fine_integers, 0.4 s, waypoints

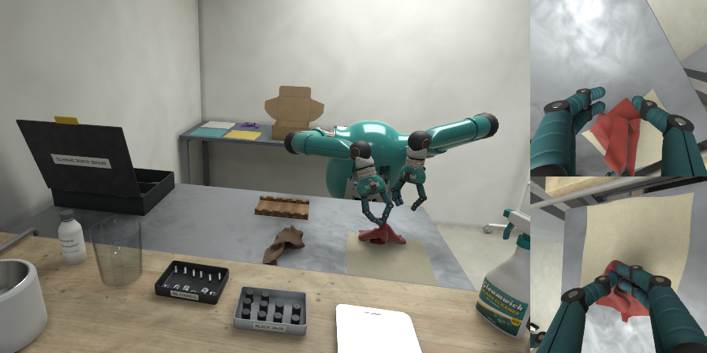R 659 -24 106, 33 37 -87, 13 -93 -34, 0, tips 0 -8 145, 12 5 147, -12 7 145. L 508 87 106, 0 0 -100, 66 75 0, 37, tips 0 27 145, 12 -26 146, -12 -26 147. Base. Camera 1698 -242 621, -92 -15 -36, -17 98 3
65875,-2363,10559,-27272,-1002,-4988,0,0,-773,14493,1151,450,14653,-1151,651,14530,50759,8713,10604,-11013,-29408,-27,3666,0,2730,14540,1152,-2642,14643,-1152,-2649,14656,0,0,0

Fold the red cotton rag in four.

65534,-2955,11714,-26592,-1108,-4156,0,0,-265,14217,1151,-87,14421,-1151,443,14461,52157,5357,7619,-7743,-30453,-58,3669,0,2739,14537,1151,-2667,14616,-1151,-2686,14629,-3,23,0
